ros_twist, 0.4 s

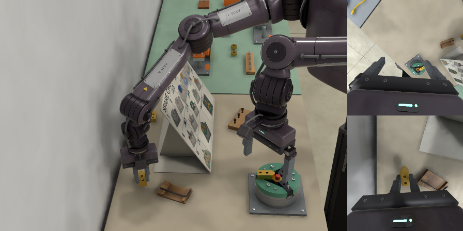R 585 -356 48, 0 1 -100, -89 46 0, 22. L 506 80 368, 0 0 -100, 0 -100 0, 110. Base. Camera 1168 626 1161, -47 -64 -61, -78 63 -5

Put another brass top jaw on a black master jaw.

right_twist: {linear: {x: -0.036, y: 0.171, z: 0.057}, angular: {x: -0.02, y: 0.00, z: 0.08}}
right_gripper: {position: 0.000}
left_twist: {linear: {x: 0.000, y: 0.000, z: 0.000}, angular: {x: 0.00, y: 0.00, z: 0.00}}
left_gripper: {position: 0.110}
cmd_vel: {linear: {x: 0.000, y: 0.000}, angular: {z: 0.000}}
